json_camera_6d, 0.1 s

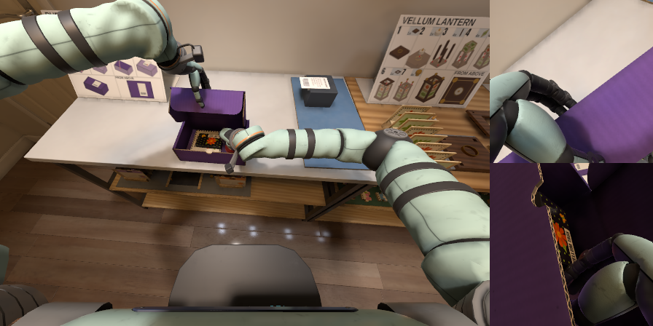R -54 -64 577, 1 25 97, -65 -74 20, 16, tips 12 25 104, 18 53 105, 4 54 105. L -114 -185 461, 19 65 73, -8 75 -65, 52, tips 13 -7 105, 18 -72 105, 4 -71 105. Base. Head 0 49. Camera 1297, 0 -51 -86
{"right": {"position": [-0.054, -0.064, 0.577], "rotation": [-0.764, 0.627, -0.154, -0.646, -0.736, 0.202], "gripper": 0.016, "thumb": [0.012, 0.025, 0.104], "index": [0.018, 0.053, 0.105], "middle": [0.004, 0.054, 0.105]}, "left": {"position": [-0.114, -0.185, 0.461], "rotation": [0.978, -0.063, -0.200, -0.085, 0.754, -0.652], "gripper": 0.052, "thumb": [0.013, -0.007, 0.105], "index": [0.018, -0.072, 0.105], "middle": [0.004, -0.071, 0.105]}, "base": [0.000, 0.000, 0.000], "head": [0.001, 0.849]}

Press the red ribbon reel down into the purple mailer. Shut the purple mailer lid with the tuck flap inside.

{"right": {"position": [-0.055, -0.069, 0.563], "rotation": [-0.764, 0.629, -0.142, -0.643, -0.761, 0.089], "gripper": 0.027, "thumb": [0.016, 0.013, 0.106], "index": [0.018, 0.053, 0.105], "middle": [0.004, 0.054, 0.105]}, "left": {"position": [-0.114, -0.186, 0.464], "rotation": [0.978, -0.063, -0.199, -0.084, 0.752, -0.653], "gripper": 0.051, "thumb": [0.013, -0.007, 0.105], "index": [0.018, -0.072, 0.105], "middle": [0.004, -0.072, 0.105]}, "base": [0.000, 0.000, 0.000], "head": [0.001, 0.849]}
